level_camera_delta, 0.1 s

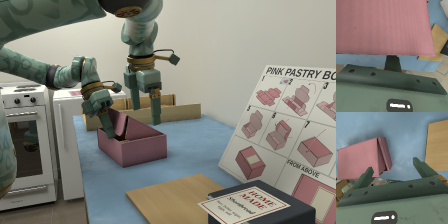R -65 160 793, 1 98 20, 49 17 -86, 110. L -175 235 864, 36 89 -27, 45 -43 -78, 0. Base. Camera 317, -1 20 98, 100 4 0

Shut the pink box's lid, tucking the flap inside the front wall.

R488517513500500500501 L501506500500500501500 B500500500
